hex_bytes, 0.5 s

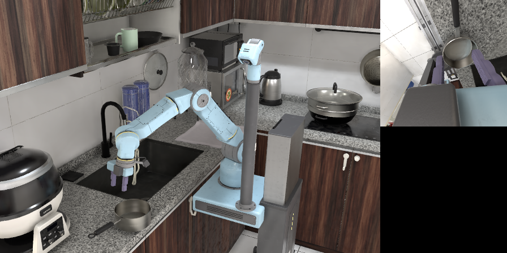R -249 805 1391, -11 99 -13, -78 0 63, 50. Base. Camera 1032, 0 37 93, 100 0 0

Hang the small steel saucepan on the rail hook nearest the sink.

9F88A2A2680080080051C800800800
